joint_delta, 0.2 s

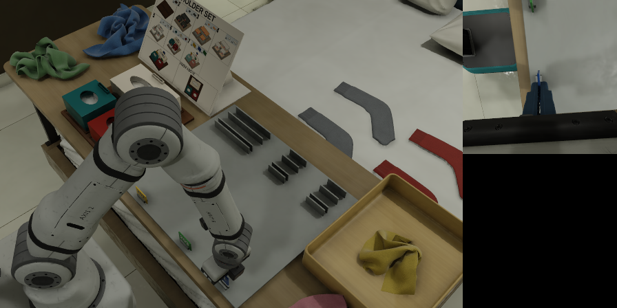R joints 33 31 135 23 21 -146, 367 -163 60, 0 17 -99, 100 1 0, 2. Torso joints 537. Camera 32 -579 1145, 43 49 -76, 76 -66 0

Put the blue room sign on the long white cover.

R426463510501519576498
